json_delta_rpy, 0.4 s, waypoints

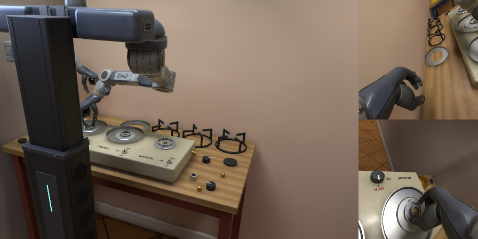R 305 219 111, 1 0 -100, -64 77 -1, 13, tips 15 28 124, 16 66 125, 7 45 63, -10 43 56, -22 42 51. L 545 378 185, 0 0 -100, -50 87 0, 21, tips 15 -29 124, 24 -65 126, 6 -64 126, -10 -40 66, -22 -39 59. Base. Camera -706 -613 637, 87 32 -37, 36 -93 3

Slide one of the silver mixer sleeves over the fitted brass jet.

{"right": {"position": {"x": 0.0, "y": 0.0, "z": -4.0}, "rotation": {"roll": 0.1, "pitch": 0.5, "yaw": -0.7}, "grip": 0.00, "thumb": {"thumb_x": 1.4, "thumb_y": 8.9, "thumb_z": -2.1}, "index": {"index_x": 0.8, "index_y": -8.2, "index_z": -2.2}, "middle": {"middle_x": 0.0, "middle_y": -0.5, "middle_z": 0.3}, "ring": {"ring_x": -0.3, "ring_y": -0.5, "ring_z": 0.1}, "little": {"little_x": 0.7, "little_y": -0.9, "little_z": 0.7}}, "left": {"position": {"x": 0.0, "y": -0.1, "z": 0.0}, "rotation": {"roll": 0.0, "pitch": 0.4, "yaw": -0.2}, "thumb": {"thumb_x": -0.8, "thumb_y": -0.7, "thumb_z": 0.0}, "index": {"index_x": 0.0, "index_y": -0.6, "index_z": -0.3}, "middle": {"middle_x": -0.5, "middle_y": -0.1, "middle_z": -0.5}, "ring": {"ring_x": -0.1, "ring_y": 0.0, "ring_z": -0.5}, "little": {"little_x": 0.3, "little_y": 0.1, "little_z": 0.0}}, "base": {"forward": -0.1, "left": -0.2, "turn_left": 0.0}}
